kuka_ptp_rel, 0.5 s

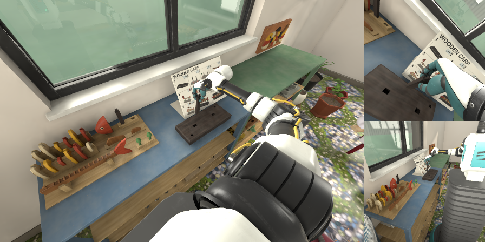R joints 1 66 90 66 -53 0, 450 -568 194, 1 1 -100, 100 -1 1, 12, tips 15 33 124, 23 60 125, 7 60 125, -9 40 60, -20 39 54. Torso joints 440. Base. Head -43 49. Camera 47 -63 739, 48 -44 -76, -68 -73 0

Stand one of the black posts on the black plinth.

PTP_REL {A1 0.11, A2 -0.15, A3 0.28, A4 -0.43, A5 -0.25, A6 0.32}
GRIP(0.0)
SET_base({forward -34.3, left -40.3, turn_left -6.49})
